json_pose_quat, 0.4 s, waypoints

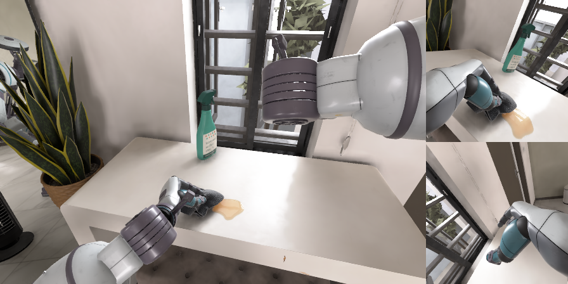R 786 -83 1124, 79 21 -57, 26 -97 0, 53, tips 22 7 153, 21 108 155, 9 54 92. L 699 170 856, 62 -48 -62, -67 -73 -10, 4, tips 17 -43 153, 26 -64 155, 5 -70 153. Camera 245 20 1335, 83 19 -52, 23 -97 0
{"right": {"position": [0.786, -0.083, 1.124], "rotation": [0.059, -0.879, -0.116, -0.459], "gripper": 0.053, "thumb": [0.022, 0.007, 0.153], "index": [0.021, 0.108, 0.155], "middle": [0.009, 0.054, 0.092]}, "left": {"position": [0.699, 0.170, 0.856], "rotation": [0.114, 0.830, -0.348, 0.420], "gripper": 0.004, "thumb": [0.017, -0.043, 0.153], "index": [0.026, -0.064, 0.155], "middle": [0.005, -0.070, 0.153]}}

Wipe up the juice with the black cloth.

{"right": {"position": [0.787, -0.084, 1.125], "middle": [0.009, 0.055, 0.092]}, "left": {"position": [0.699, 0.107, 0.838], "rotation": [0.113, 0.832, -0.341, 0.423], "gripper": 0.000, "thumb": [0.024, -0.071, 0.144], "index": [0.029, -0.046, 0.147], "middle": [0.006, -0.064, 0.151]}}
